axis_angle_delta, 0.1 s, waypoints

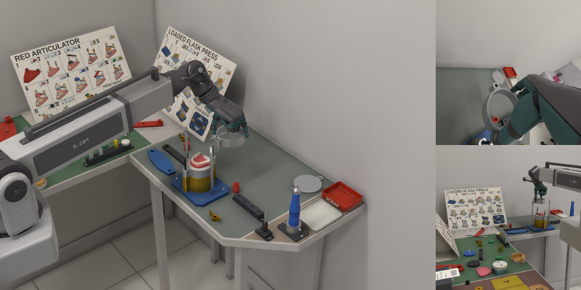R 739 30 1028, 1 0 -100, 66 -75 0, 53, tips 15 -2 123, 15 98 120, 7 33 70, -8 28 65, -17 31 57. Base. Camera -122 -1188 2029, 45 68 -57, 83 -56 -1

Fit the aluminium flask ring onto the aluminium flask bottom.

position: -6.6 1.7 3.9; rotation: 0.06 0.30 0.95 2.1; gripper: 3.8; thumb: 0.1 2.5 0.0; index: 0.1 -2.3 0.2; middle: 0.0 -0.1 0.0; ring: 0.0 0.0 -0.2; little: 0.1 -0.1 0.1
base: 0.0 0.0 0.0
